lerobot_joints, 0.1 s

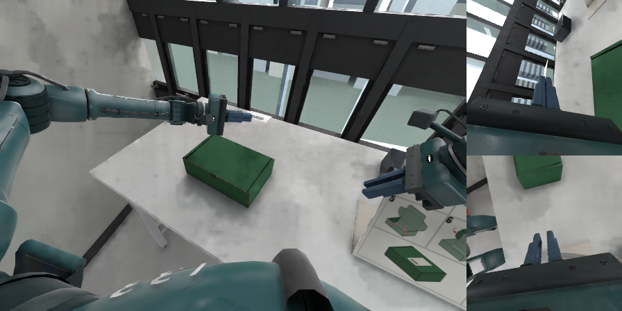R joints 56 63 -44 125 93 -81 -17, 398 -186 212, 17 46 -87, 95 -31 2, 12. L joints 94 47 -119 84 29 32 -24, 595 114 205, 42 -89 -18, -22 9 -97, 0. Torso joints 369. Base. Head 16 44. Camera 108 21 521, 69 20 -70, 27 -96 0
{"right_j1.pos": 55.8, "right_j2.pos": 63.4, "right_j3.pos": -44.2, "right_j4.pos": 124.7, "right_j5.pos": 93.4, "right_j6.pos": -81.4, "right_j7.pos": -17.0, "right_grip.pos": 11, "left_j1.pos": 93.7, "left_j2.pos": 46.5, "left_j3.pos": -118.7, "left_j4.pos": 84.1, "left_j5.pos": 29.0, "left_j6.pos": 31.7, "left_j7.pos": -23.5, "left_grip.pos": 0, "t1.pos": 369.5, "forward.pos": 0.0, "left.pos": 0.0, "turn_left.pos": 0.0, "pan.pos": 15.7, "tilt.pos": 44.2}

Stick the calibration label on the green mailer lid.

{"right_j1.pos": 58.9, "right_j2.pos": 53.1, "right_j3.pos": -48.3, "right_j4.pos": 120.5, "right_j5.pos": 87.0, "right_j6.pos": -83.4, "right_j7.pos": -12.5, "right_grip.pos": 11, "left_j1.pos": 99.2, "left_j2.pos": 50.1, "left_j3.pos": -125.5, "left_j4.pos": 86.7, "left_j5.pos": 24.6, "left_j6.pos": 37.9, "left_j7.pos": -15.0, "left_grip.pos": 0, "t1.pos": 369.5, "forward.pos": 0.0, "left.pos": 0.1, "turn_left.pos": 0.0, "pan.pos": 15.8, "tilt.pos": 44.2}
